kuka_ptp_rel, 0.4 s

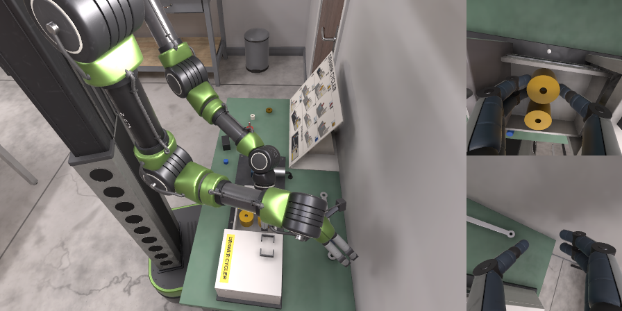R joints 38 -2 105 28 -97 32, 482 -456 195, 54 -32 -78, 12 -88 45, 48, tips 0 -33 145, 12 32 147, -12 32 147. L joints -56 23 51 38 -51 113, 341 -263 53, 1 0 -100, -26 -97 -1, 39, tips 0 28 145, 12 -28 147, -12 -27 147. Torso joints 824. Base. Camera 224 -687 901, 6 64 -76, 98 -18 -8

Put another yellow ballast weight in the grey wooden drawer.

R: PTP_REL {A1 0.01, A2 0.06, A3 -0.11, A4 0.00, A5 0.01, A6 -0.02}
R: GRIP(48.6)
L: PTP_REL {A1 0.01, A2 0.46, A3 -1.46, A4 0.50, A5 0.77, A6 -0.79}
L: GRIP(45.5)
L: SET_thumb({thumb_x 0.0, thumb_y 27.8, thumb_z 8.9})
L: SET_index({index_x 0.0, index_y -24.9, index_z 6.9})
L: SET_middle({middle_x 0.0, middle_y -22.9, middle_z 6.0})
